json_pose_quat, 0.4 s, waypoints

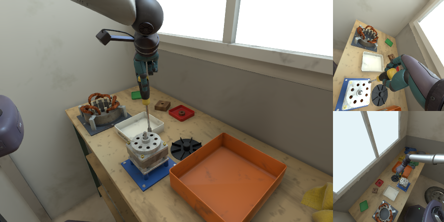R 506 -157 1121, 0 0 -100, 43 90 -1, 24, tips 14 28 124, 24 65 125, 6 68 125, -10 42 56, -22 42 51. Base. Camera 221 -652 1360, 51 69 -51, 78 -62 -5
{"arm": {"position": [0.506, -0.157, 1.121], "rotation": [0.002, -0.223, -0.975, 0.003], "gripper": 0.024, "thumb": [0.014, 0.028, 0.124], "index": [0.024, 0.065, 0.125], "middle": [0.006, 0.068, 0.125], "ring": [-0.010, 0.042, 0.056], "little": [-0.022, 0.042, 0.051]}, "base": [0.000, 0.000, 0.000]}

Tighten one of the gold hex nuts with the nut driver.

{"arm": {"position": [0.506, -0.158, 1.121], "rotation": [-0.001, -0.582, -0.813, 0.002], "gripper": 0.009, "thumb": [0.019, 0.064, 0.109], "index": [0.021, 0.047, 0.119], "middle": [0.006, 0.049, 0.117], "ring": [-0.010, 0.044, 0.056], "little": [-0.021, 0.042, 0.051]}}
